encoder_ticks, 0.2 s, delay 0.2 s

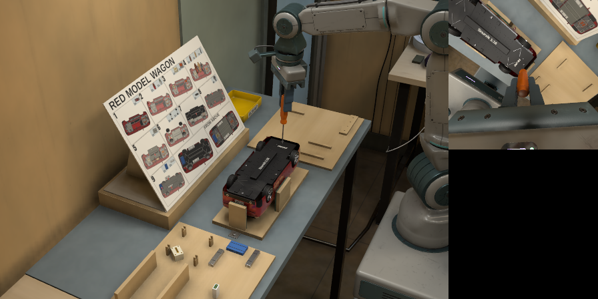R joints -37 1 -38 104 1 74 -47, 455 1 218, 2 1 -100, 71 -70 0, 17. Torso joints 368. Camera -48 1219 983, 40 -72 -57, -88 -48 -2
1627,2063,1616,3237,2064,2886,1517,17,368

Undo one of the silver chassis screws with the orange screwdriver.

1659,2069,1647,3237,2061,2885,865,0,368
